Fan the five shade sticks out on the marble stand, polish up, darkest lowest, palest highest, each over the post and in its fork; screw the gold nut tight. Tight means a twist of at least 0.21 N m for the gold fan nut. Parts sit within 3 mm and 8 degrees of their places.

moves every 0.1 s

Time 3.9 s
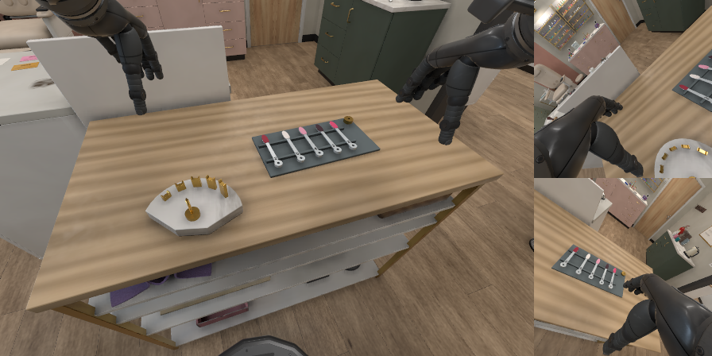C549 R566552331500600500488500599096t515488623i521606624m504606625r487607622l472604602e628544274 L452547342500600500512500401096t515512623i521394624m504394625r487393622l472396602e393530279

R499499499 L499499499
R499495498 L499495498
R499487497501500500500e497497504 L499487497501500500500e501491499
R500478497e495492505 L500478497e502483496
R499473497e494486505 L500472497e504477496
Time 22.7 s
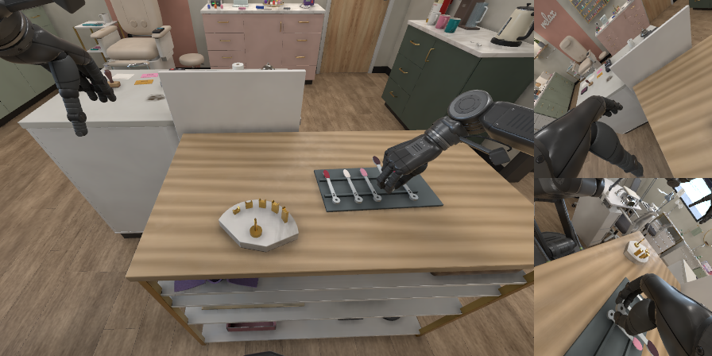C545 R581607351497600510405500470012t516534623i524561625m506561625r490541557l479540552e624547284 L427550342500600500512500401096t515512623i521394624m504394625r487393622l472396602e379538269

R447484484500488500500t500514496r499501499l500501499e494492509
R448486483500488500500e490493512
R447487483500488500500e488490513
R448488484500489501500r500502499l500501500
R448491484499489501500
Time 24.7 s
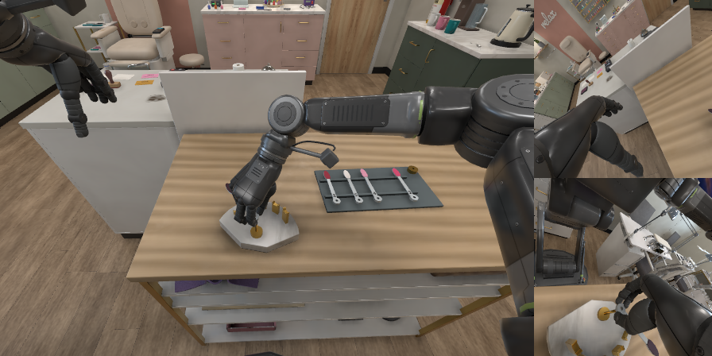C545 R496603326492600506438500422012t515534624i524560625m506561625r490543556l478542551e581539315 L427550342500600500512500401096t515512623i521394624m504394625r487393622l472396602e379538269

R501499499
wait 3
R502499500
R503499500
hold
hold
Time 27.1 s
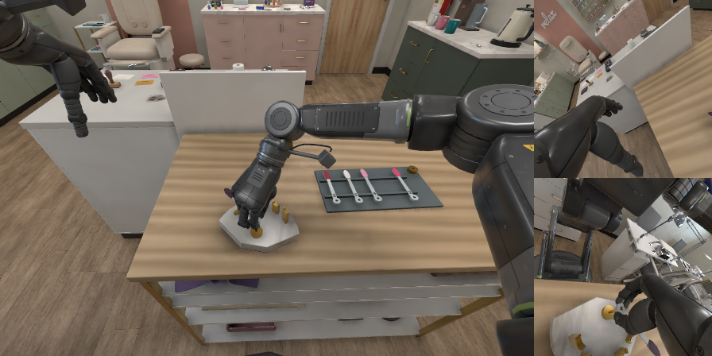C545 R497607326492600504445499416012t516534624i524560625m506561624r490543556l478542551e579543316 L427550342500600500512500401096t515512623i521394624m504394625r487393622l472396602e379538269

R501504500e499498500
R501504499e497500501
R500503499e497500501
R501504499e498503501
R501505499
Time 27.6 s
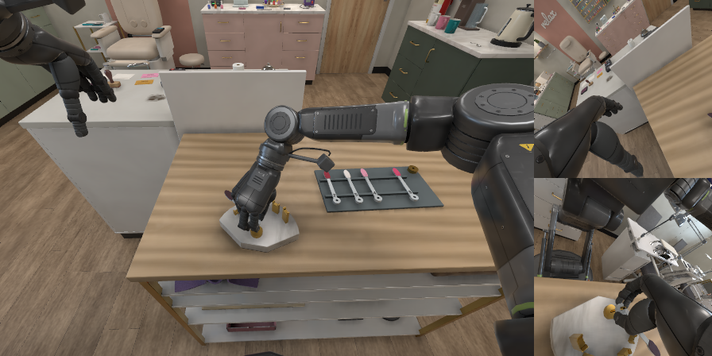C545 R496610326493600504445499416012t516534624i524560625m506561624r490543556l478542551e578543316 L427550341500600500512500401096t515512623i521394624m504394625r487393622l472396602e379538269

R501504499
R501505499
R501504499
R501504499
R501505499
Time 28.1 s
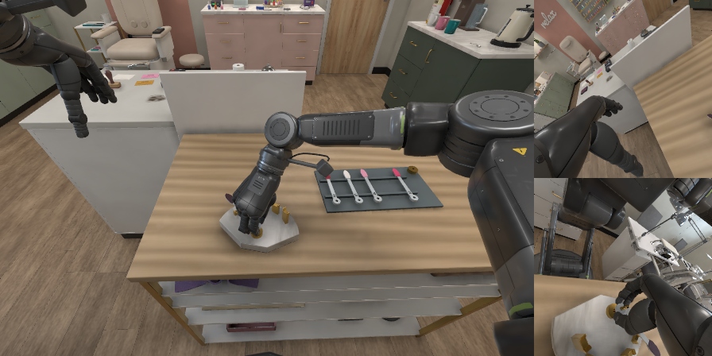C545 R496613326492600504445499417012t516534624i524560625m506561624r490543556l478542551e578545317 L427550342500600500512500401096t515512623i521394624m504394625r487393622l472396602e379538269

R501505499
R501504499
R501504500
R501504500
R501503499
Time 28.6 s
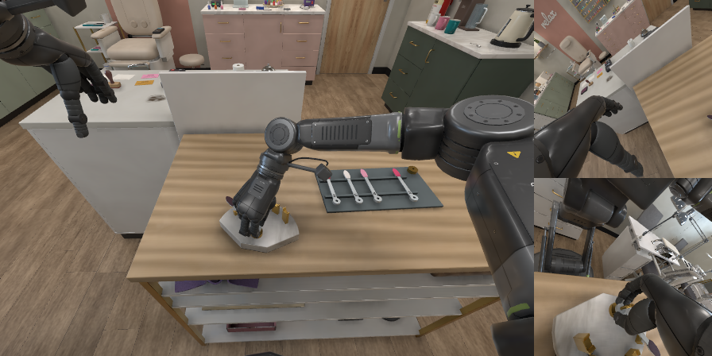C545 R497616326492600504445499417012t516534624i524560625m506561624r490543556l478542551e578547317 L427550342500600500512500401096t515512623i521394624m504394625r487393622l472396602e379538269

hold
R501500499
hold
hold
Rt501508498i499496499m500496499
Rt500501500i500499500m500499500
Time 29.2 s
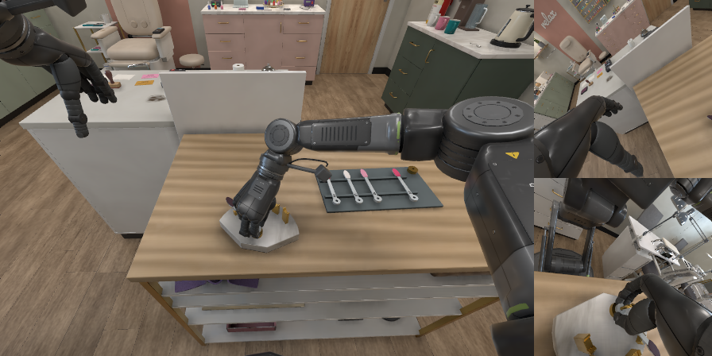C545 R496616326492600504445499417012t516533624i524560625m506561624r490543556l478542551e578547317 L427550342500600500512500401096t515512623i521394624m504394625r487393622l472396602e379538269

Rt500499500i500501500m500501500
Rt500499500i500502500m500502500
Rt500498500i500503500
Rt500498500i500503500m500503500
Rt500496499i500505500m500504499
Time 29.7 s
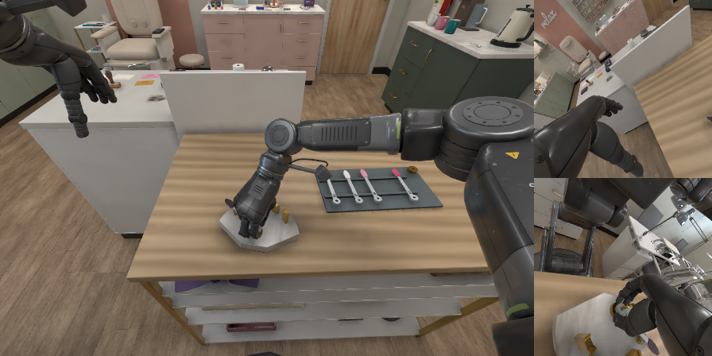C545 R497616326492600504445499417018t515530624i524562625m506564625r490543556l478542551e578547317 L427550342500600500512500401096t515512623i521394624m504394625r487393622l472396602e379538269

Rt500497499i500505500
Rt500498500m500501500r500499501l500499501
Rt500499501m500500501r500500503l500500503
R501496499t500499501i500501501m500500501r500499504l501498505
R501490499r500498507l501499503
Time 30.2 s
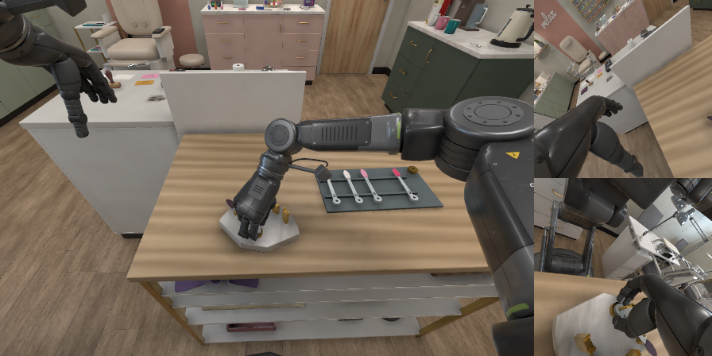C545 R497616326492600504445499417025t515527624i524567625m506567625r490542559l478540555e578547317 L427550342500600500512500401096t515512623i521394624m504394625r487393622l472396602e379538269

R501482499l501498505
R501472499r500500503e500482498
R506467502500501500500r500500502l500499504e505480496
R517468507500504500500r500500502
R529478513500509500500
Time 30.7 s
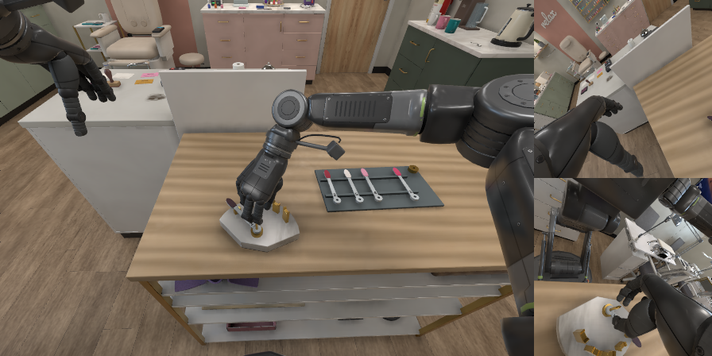C545 R501601328493600505442499419025t515527625i524568626m506567625r490541565l478539560e582539315 L427549341500600500513500401096t515512623i521394624m504394625r487393622l472396602e380538269

R538489518500514500500r500499501
R542499519500517500500e537500484
R542503519500518500500e534501482
R542505519501519500500e532501482
R541509519501519500500e530505482
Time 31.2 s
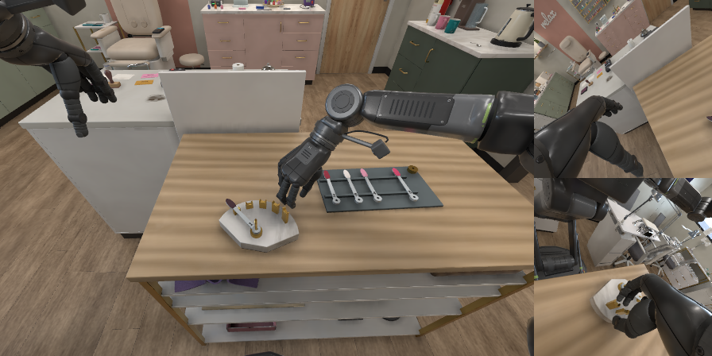C545 R522602338494600507419500441025t515527625i524568626m506567625r490540566l478539560e599540306 L427550342500600500512500401096t515512623i521394624m504394625r487393622l472396602e379538269

R540510519501518500500e528506482
R540513518500518500500e525507483
R540514518500519500500
R539515518501519499500
R536515517501516499500
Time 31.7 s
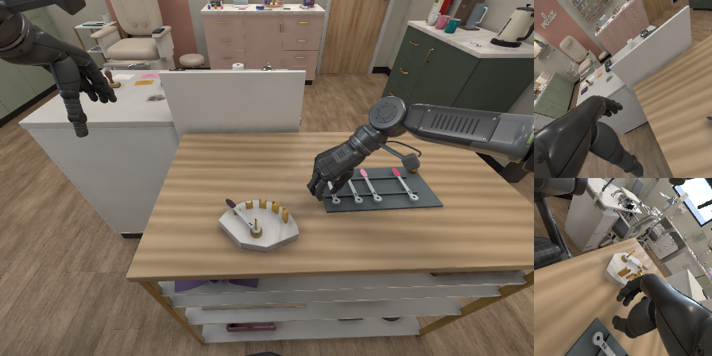C545 R542610348497600509404500471025t515527625i524568626m506567625r490540566l478539560e612543297 L427550342500600500512500401096t515512623i521394624m504394625r487393622l472396602e379538269

R531515514500511500500
R523514511500506500500e504505497
R514512506
R506508503
R502506500
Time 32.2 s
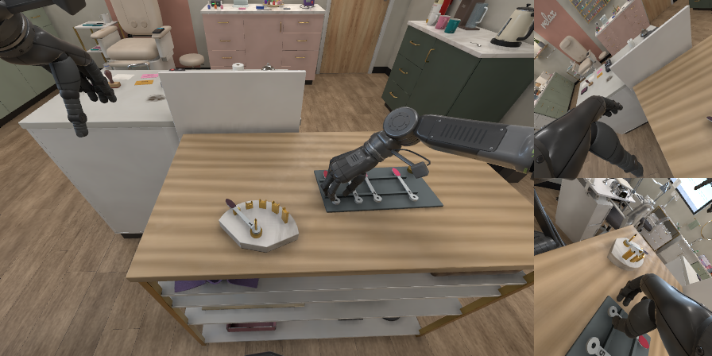C545 R551616353498600509402500478025t515527625i524568626m506567625r490540566l478539560e615547295 L427550342500600500512500401096t515512623i521394624m504394625r487393622l472396602e379538269

R500503499
R500502499
hold
hold
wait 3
R498499498
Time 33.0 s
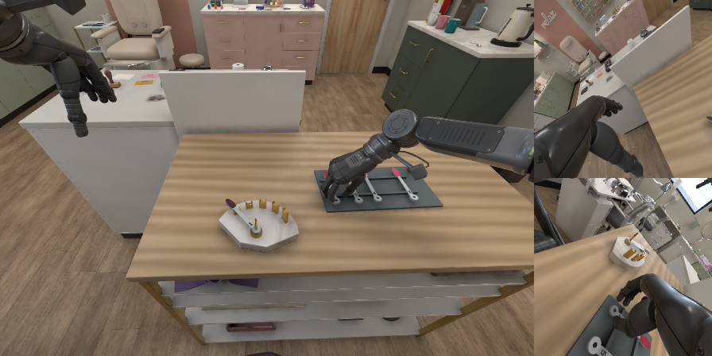C545 R551617353498600509402500478025t515527625i524568626m506567625r490540566l478539560e615547295 L427550342500600500512500401096t515512623i521394624m504394625r487393622l472396602e379538269

hold
hold
hold
R500503499
R499507499
R499510498
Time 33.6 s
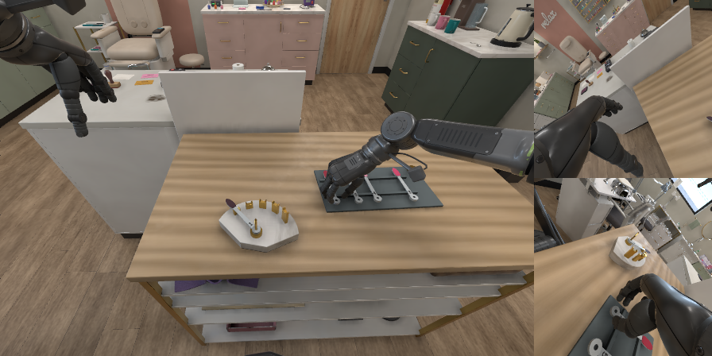C545 R551619353498600509402500478025t515527625i524568626m506567625r490540566l478539560e615548295 L427550342500600500512500401096t515512623i521394624m504394625r487393622l472396602e379538269

R500510499
R500508499
R500504499
hold
hold
R500499499t500503500i499496500m500498501
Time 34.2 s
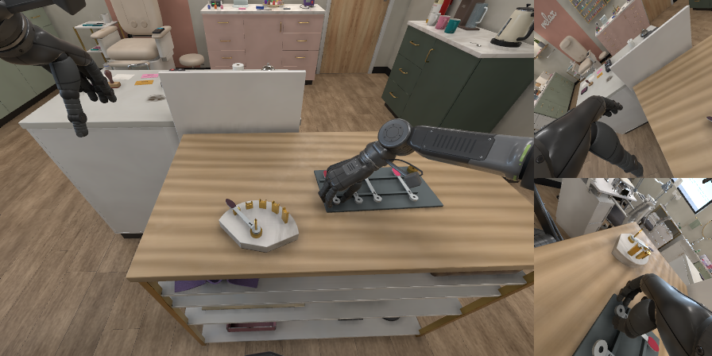C545 R551623352498600509402500478025t515527625i524568626m506567625r490540566l478539560e614550296 L427550342500600500512500401096t515512623i521394624m504394625r487393622l472396602e379538269

Rt500506500i499494500m500496501
Ri500494500m500495500
Rt500505500i500494500m500494500
Rt500500499i500494500m500494500
Rt500503499i500497499m500498499
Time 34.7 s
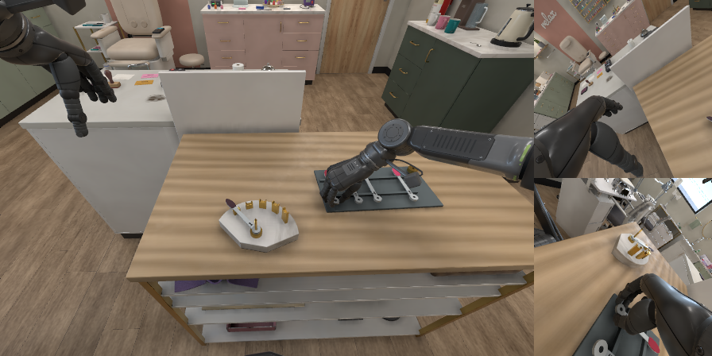C545 R551623352498600509402500478015t515531625i524560626m507561626r490540566l478539560e614550296 L427550342500600500512500401096t515512623i521394624m504394625r487393622l472396602e379538269

Rt501511497i499496498m500497498r500500499l501501498
Rt502519494i499495497m499495496r500500497
Rt502520494i498493498m499493497l501501497
Rt501517494i498491497r500500497
R500498499t501515495m500492497r500500497l500500498
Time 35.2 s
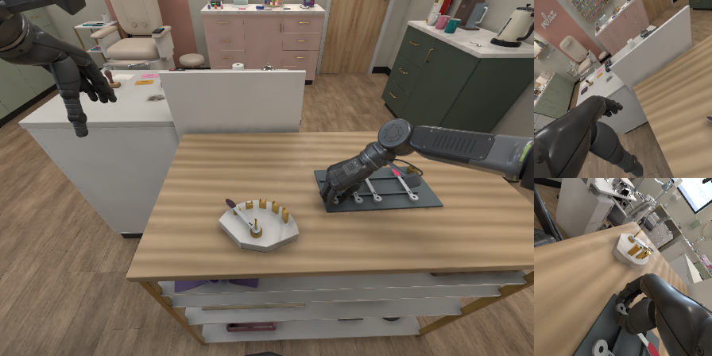C545 R551623352498600509402500478012t516534624i524561626m506561625r490540563l479540557e614550296 L427550342500600500512500401096t515512623i521394624m504394625r487393622l472396602e379538269

R500495499m500491496r500500497l500500498
R500491499r500500497l500500498
R499482499
R498473498t500515495r500501497l500501498e502489497
R493464496500499500500e501484497
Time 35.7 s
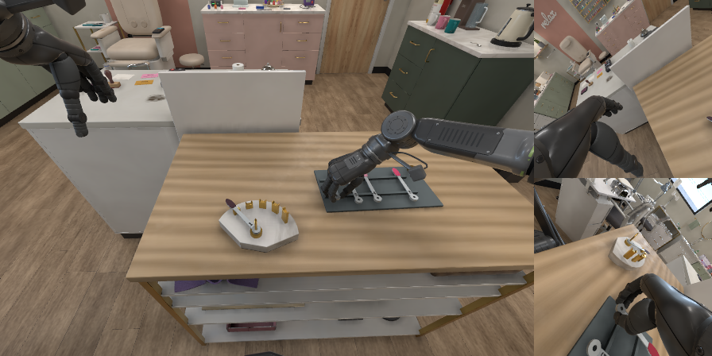C545 R550616352498600510402500478012t516534624i524560626m506561625r490540559l479540554e615547295 L427550342500600500512500401096t515512623i521394624m504394625r487393622l472396602e379538269

R485460492500497500500e499483499
R473463486500495500500m500492497r500501498l500501498e494484503
R462471481500494500500e490483506
R455482477500493500500
R453491476500493500500r499502499
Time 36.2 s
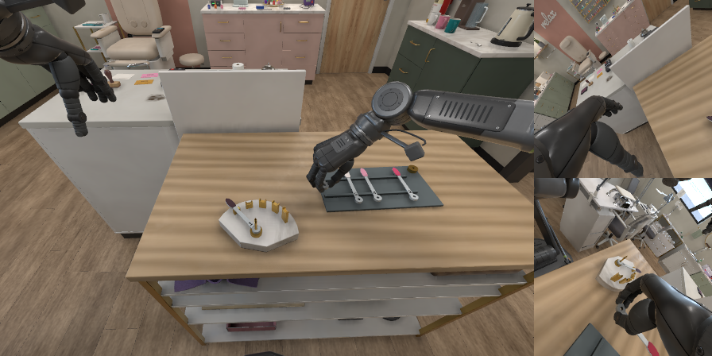C545 R536600345497599510405500470012t515534624i524560625m506561625r490542556l478542551e611538297 L427550341500600500513500401096t515512623i521394624m504394625r487393622l472396602e379538269

R452496475500493500500
R452499475500493500500e476491517
R452499475500494501500e472490518
R452498475500494501500e471490517
R456500477500494501500
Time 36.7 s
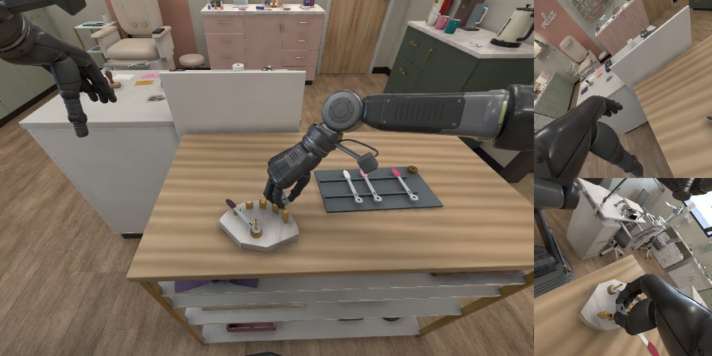C545 R510600333496600509409500459012t515534624i524560625m506561625r490543556l478542551e599535306 L427550342500600500512500401096t515512623i521394624m504394625r487393622l472396602e379538269

R460500480500495500500
R470503484500497500500
R480505489
R491507494
R497506497
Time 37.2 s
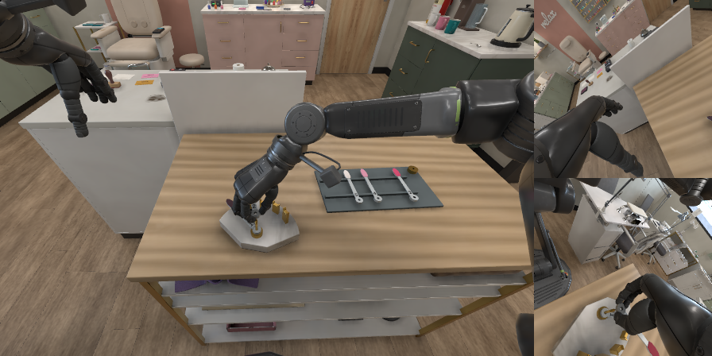C545 R496602326496600509411501454012t515534624i524560625m506561625r490543556l478542551e589534311 L427550342500600500512500401096t515512623i521394624m504394625r487393622l472396602e379538269

R501504499500500501500
R501501499
hold
hold
hold
Rt499515495m500491496
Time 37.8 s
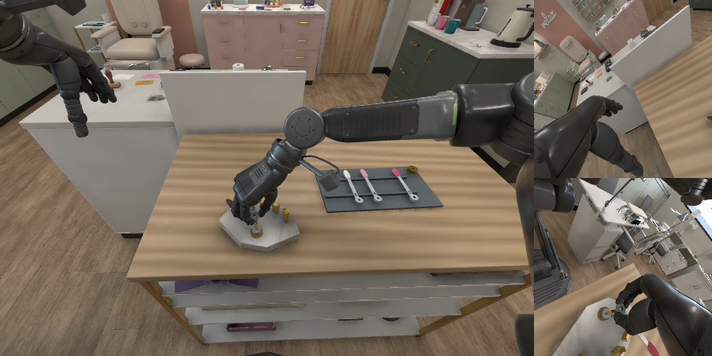C545 R496603326495600509411500454012t515534624i524560625m506561625r490543556l478542551e589535311 L427550342500600500512500401096t515512623i521394624m504394625r487393622l472396602e379538269

R502499500e500496499
hold
hold
hold
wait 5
R501499499500499500500t502515495
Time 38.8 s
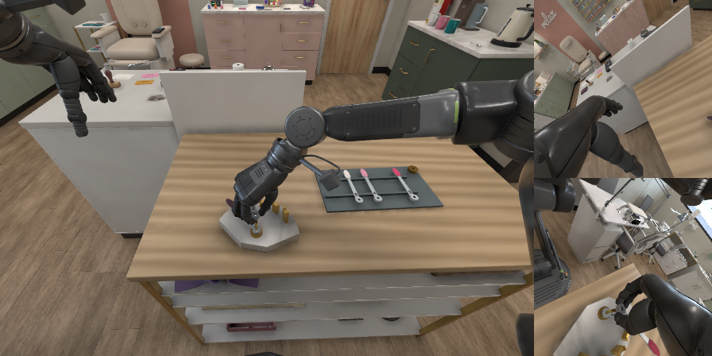C545 R496603326495600509411500454012t514534624i523560625m506561625r490543556l478542551e589534311 L427550342500600500512500401096t515512623i521394624m504394625r487393622l472396602e379538269

R502500498499497500500
R502502498498496499500
R502504499
R501504499
R501504499
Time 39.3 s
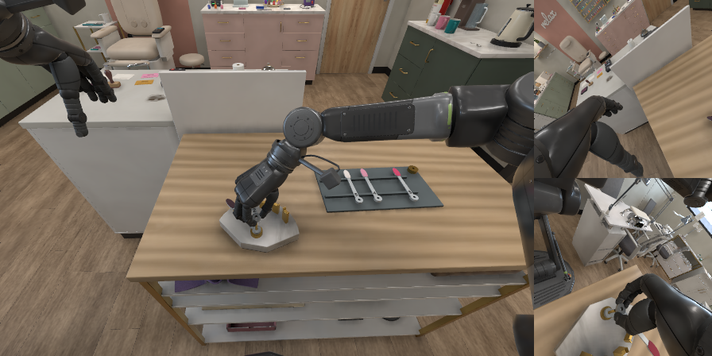C545 R497605325496600507413500451012t515534624i523560625m506561625r490543556l478542551e588536312 L427550342500600500512500401096t515512623i521394624m504394625r487393622l472396602e379538269

R501504499
R501505499
R500505499
R501505499
R501504499
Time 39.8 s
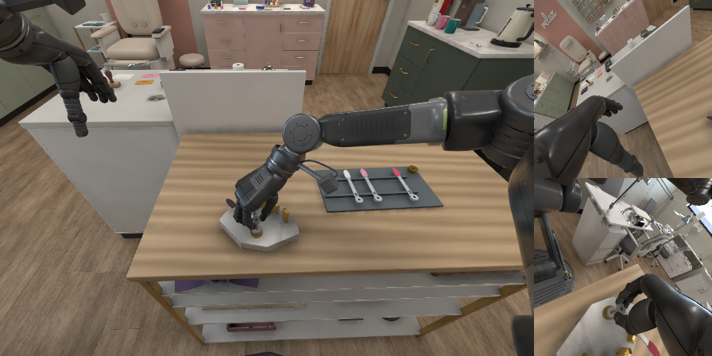C545 R497608325496600507413500450012t515534624i523560625m506561625r490543556l478542551e588538312 L427550342500600500512500401096t515512623i521394624m504394625r487393622l472396602e379538269

R501504499
R501505499
R501505499
R501505499
R501499499
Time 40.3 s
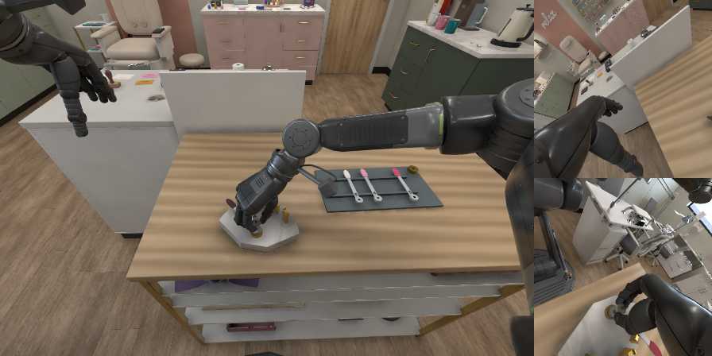C545 R497610325496600507413500451012t515534624i523560625m506561625r490543556l478542551e588539313 L427550342500600500512500401096t515512623i521394624m504394625r487393622l472396602e379538269

hold
hold
hold
hold
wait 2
R501498500500500501500
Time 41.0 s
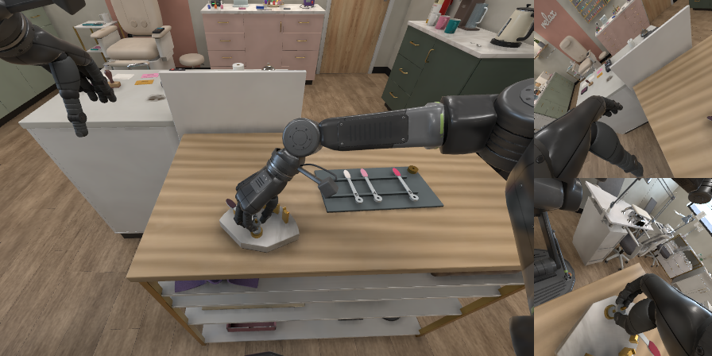C545 R497610325496600507413500451012t515534624i523560625m506561625r490543556l478542551e588539312 L427550341500600500512500401096t515512623i521394624m504394625r487393622l472396602e379538269

R500498500
R500500500
R500503500
R501505500
R501505499
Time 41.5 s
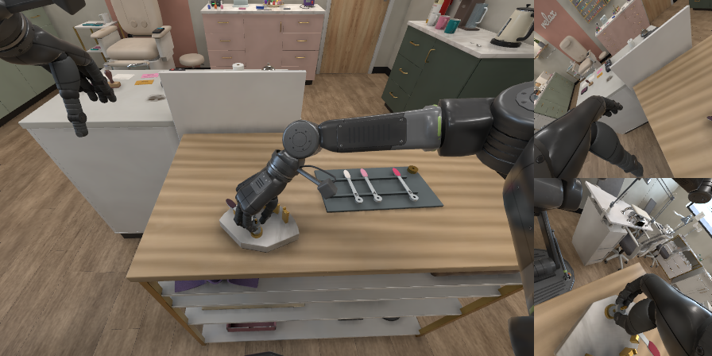C545 R496611326495600507413499450012t515534624i523560625m506561625r490543556l478542551e588540313 L427550342500600500512500401096t515512623i521394624m504394625r487393622l472396602e379538269

R501504499
R501504499
R501505499
R501505499
R500504499
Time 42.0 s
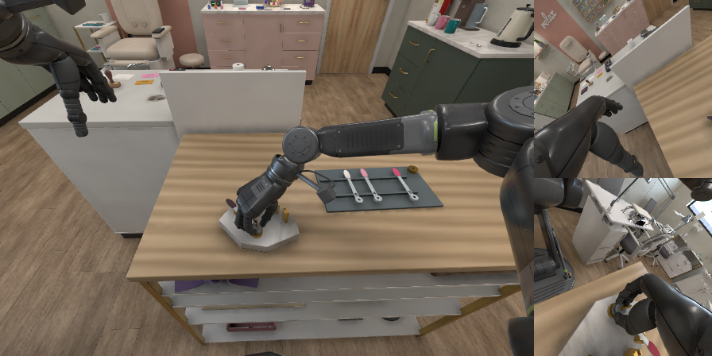C545 R496614326495600507413499451012t515534624i523560625m506561625r490543556l478542551e588542313 L427550342500600500512500401096t515512623i521394624m504394625r487393622l472396602e379538269

R500503499
R501502499
hold
hold
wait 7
R500499499500498500500
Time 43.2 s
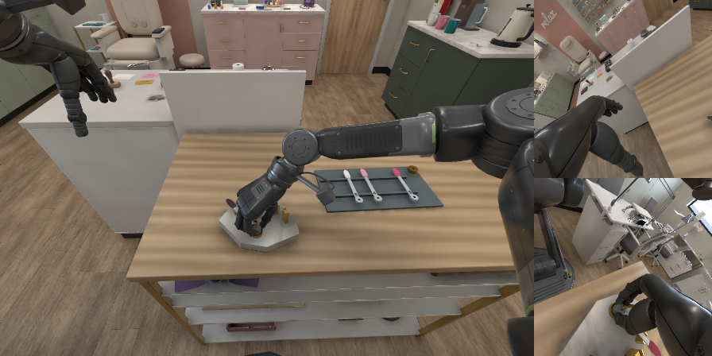C545 R496615326495600507413499450012t515534624i523560625m506561625r490543556l478542551e587543313 L427550342500600500512500401096t515512623i521394624m504394625r487393622l472396602e379538269

hold
R501499499500498500500
hold
R501499499500499500500
hold
hold
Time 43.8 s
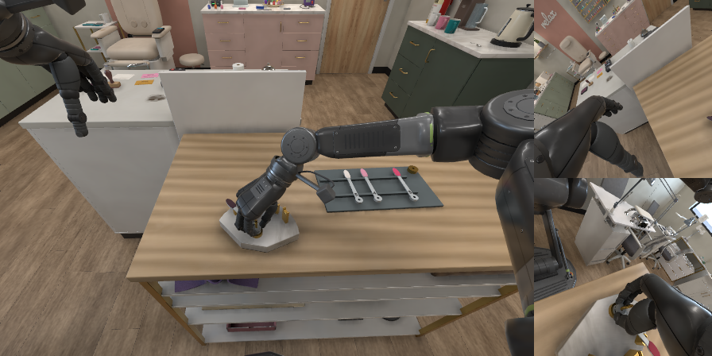C545 R496615326495600506415499448012t515534624i523560625m506561625r490543556l478542551e587543313 L427550342500600500512500401096t515512623i521394624m504394625r487393622l472396602e379538269

Rt500508498i499496499m500496498
Rt500501500i500499500m500499500
Rt500499500i500501500m500501500
Rt500499500i500502500m500502500
Rt500498500i500502500m500502500
Rt500498500i500503500m500503500
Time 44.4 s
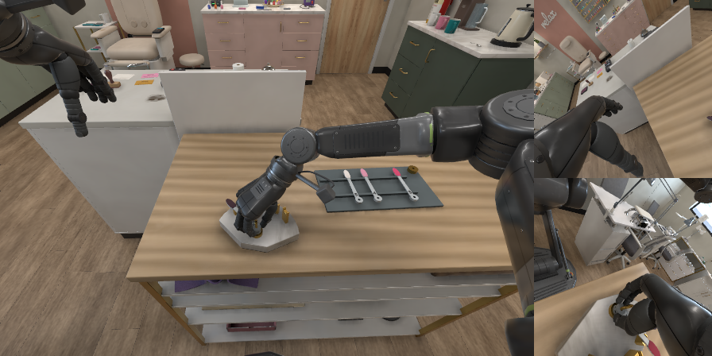C545 R496615326495600506415499448017t515531624i524562626m506563625r490543556l478542551e587543313 L427550342500600500512500401096t515512623i521394624m504394625r487393622l472396602e379538269

Rt500495500i500505500m500505500r500498504l501498502
Rt500496500m500504500r500499504l500499503
Rm500502500r500498507l501498506
hold
R501496500r500500504l500500503
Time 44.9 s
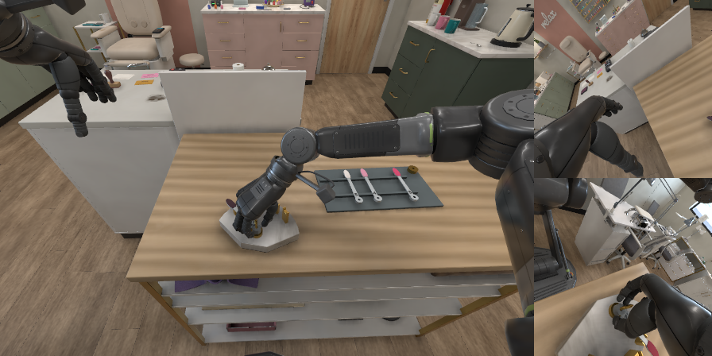C545 R496615326495600506415499448026t515527624i524567626m506567625r490541562l479539557e587543313 L427550342500600500512500401096t515512623i521394624m504394625r487393622l472396602e379538269

R501490500r500500502l500500502
R501479499r500500502l500500502e501487497 Le500501500
R501468498e503481495
R510466502e510482492
R527474507501501500500r500499501
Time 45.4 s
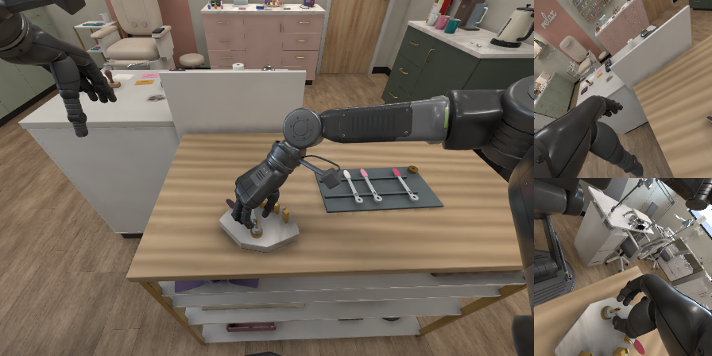C545 R498604326495600507415499448026t515526624i524567626m506567625r490541565l478539559e589537311 L427550342500600500512500401096t515512623i521394624m504394625r487393622l472396602e379538269

R544486511500502500500
R553494514500504500500e539506479
R556500515500505500500e539506476
R556503514500506500500e535508476
R556504514500506500500e532507475
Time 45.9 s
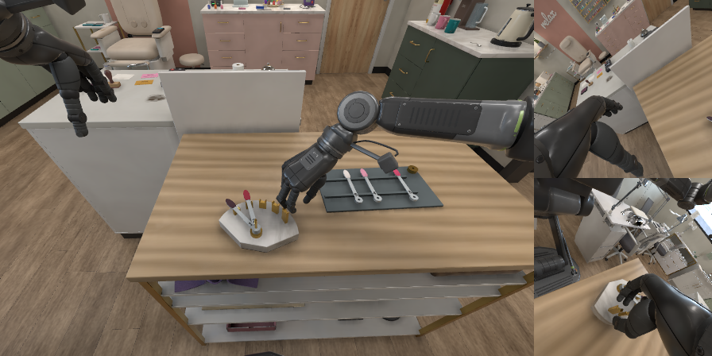C545 R523601333495600508411499454026t515526624i524567626m506567625r490540566l478539559e607539300 L427550342500600500512500401096t515512623i521394624m504394625r487393622l472396602e379538269

R556506515500505500500
R555506515501505500500
R554507514501506499500e521509479
R555508514500506499500e518506480
R555508515500505499500e515506483
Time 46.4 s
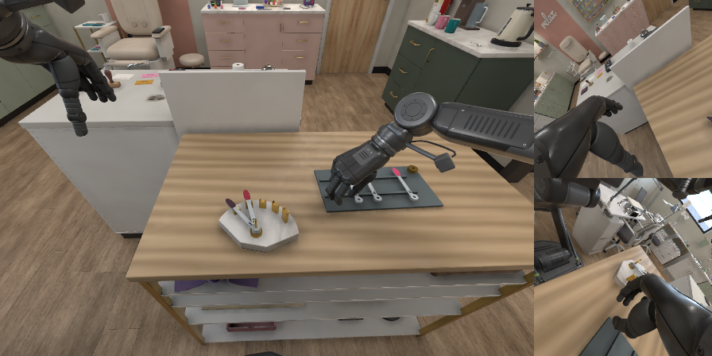C545 R552605341496600509407499464026t515526624i524567626m506567625r490540566l478539559e620544288 L427550342500600500512500401096t515512623i521394624m504394625r487393622l472396602e379538269

R555508515500505499500e511508485
R555508515500506499500e510506487
R554507514501506500500
R555507514501506500500
R554507514501505499500
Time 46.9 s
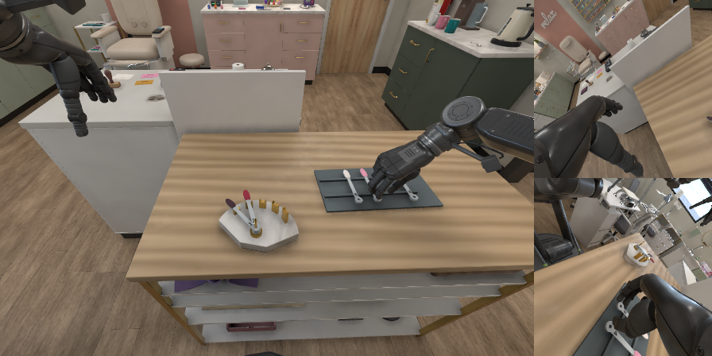C545 R581609349496599510404499473026t515526624i524567626m506567625r490540566l478539559e625548282 L427550342500600500512500401096t515512623i521394624m504394625r487393622l472396602e379538269

R554507514500505499500
R549507513500504499500e495502509
R542508512
R530508509
R518509504
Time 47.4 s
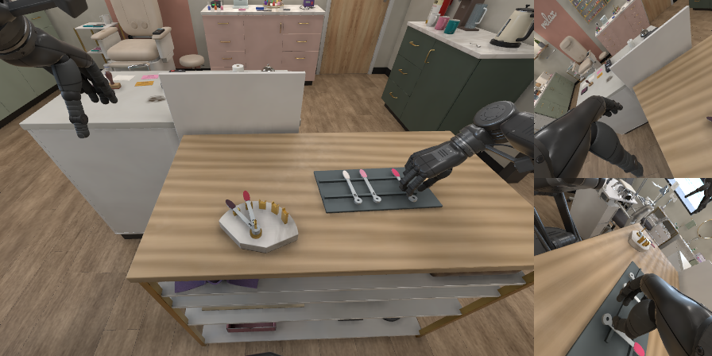C545 R605615356497600509402499478026t515526624i524567626m506567625r490540566l478539559e622551286 L427550342500600500512500401096t515512623i521394624m504394625r487393622l472396602e379538269

R509507502
R503505500
R500503499
R499502499
hold
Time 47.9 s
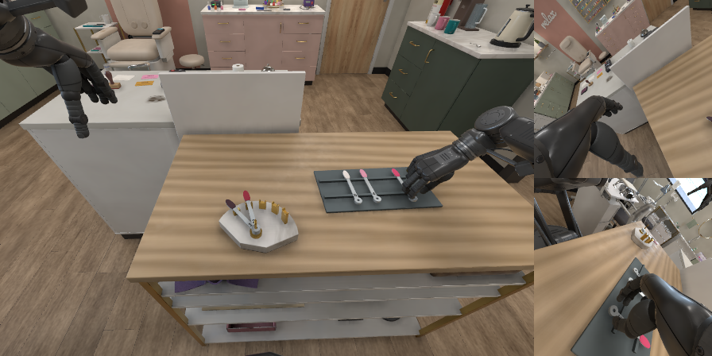C545 R607618356498600510402500478026t515526624i524567626m506567625r490540566l478539559e621553288 L427550342500600500512500401096t515512623i521394624m504394625r487393622l472396602e379538269

hold
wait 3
R498498499
hold
hold
hold
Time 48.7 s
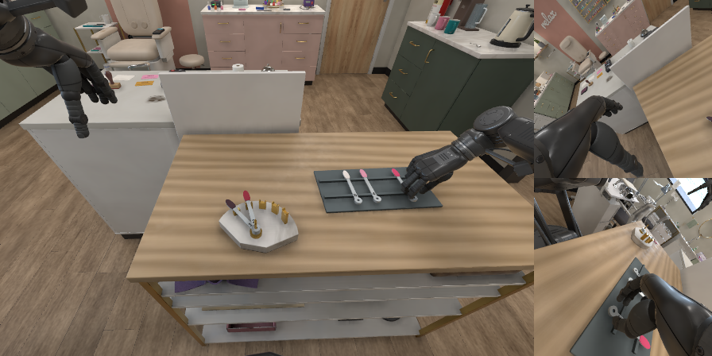C545 R607618357498600510402500478026t515526624i524567626m506567625r490540566l478539559e621553288 L427550342500600500512500401096t515512623i521394624m504394625r487393622l472396602e379538269

R499503498
R500507497
R500510497
R500509498
R499507498
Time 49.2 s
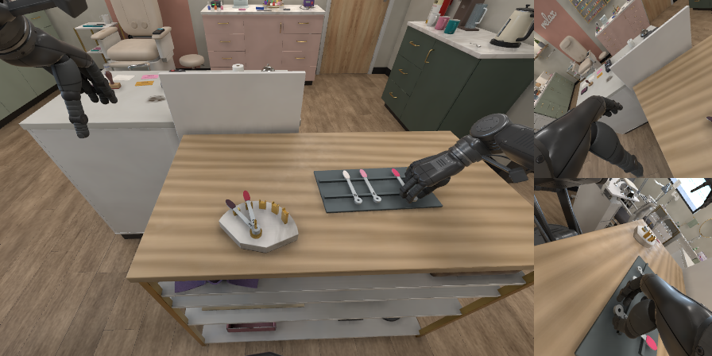C545 R607622356498600510402500479026t515526624i524567626m506567625r490540566l478539559e621554288 L427550342500600500512500401096t515512623i521394624m504394625r487393622l472396602e379538269

R499503499
hold
R499499499
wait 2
Rt500503500i500496500m500497500
Rt500505500i500494500m500495500
